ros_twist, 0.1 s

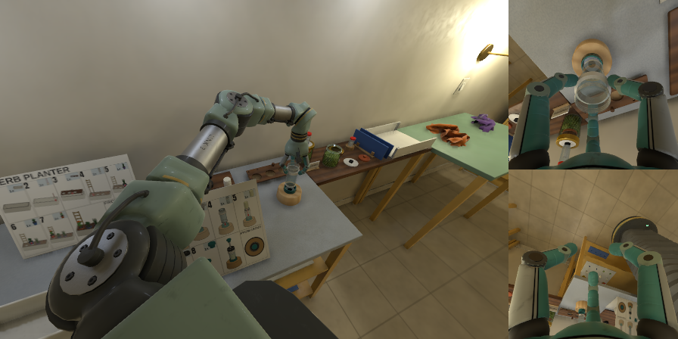R 547 -349 299, 0 0 -100, -88 48 0, 55, tips 0 -36 147, 31 18 147, -31 18 147. L 624 357 177, 0 0 -100, -93 37 0, 50, tips 0 32 146, 29 -17 146, -28 -17 146. Base. Head 44 40. Camera 89 61 672, 54 54 -65, 70 -71 0

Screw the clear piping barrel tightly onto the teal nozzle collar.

right_twist: {linear: {x: 0.000, y: 0.000, z: 0.000}, angular: {x: 0.00, y: 0.00, z: 0.00}}
right_gripper: {position: 0.055}
right_thumb: {thumb_x: 0.000, thumb_y: 0.000, thumb_z: 0.000}
right_index: {index_x: 0.000, index_y: 0.000, index_z: 0.000}
right_middle: {middle_x: 0.000, middle_y: 0.000, middle_z: 0.000}
left_twist: {linear: {x: 0.000, y: -0.010, z: -0.012}, angular: {x: -0.01, y: 0.01, z: 0.61}}
left_gripper: {position: 0.035}
left_thumb: {thumb_x: 0.000, thumb_y: 0.000, thumb_z: 0.000}
left_index: {index_x: 0.000, index_y: 0.000, index_z: 0.000}
left_middle: {middle_x: 0.000, middle_y: 0.000, middle_z: 0.000}
cmd_vel: {linear: {x: 0.000, y: 0.000}, angular: {z: 0.00}}
head: {pan: 0.00, tilt: 0.00}
